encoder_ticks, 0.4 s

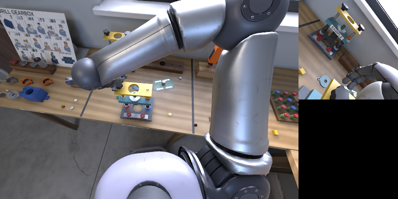R joints 132 7 72 115 92 83 -58, 390 88 230, 0 0 -100, 94 -34 0, 43, tips 13 12 104, 20 67 105, 6 67 105, -8 34 55. Torso joints 812. Base. Head -6 63. Camera 114 -7 614, 45 -5 -89, -10 -99 0
3545,2122,2867,3353,3095,2993,1393,43,13,12,104,20,67,105,6,67,105,-8,34,55,812,0,0,2048,1983,2764

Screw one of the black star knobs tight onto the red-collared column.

3546,2122,2867,3353,3095,2993,1393,14,13,21,104,20,59,105,6,61,105,-8,34,55,812,0,0,2048,1984,2762
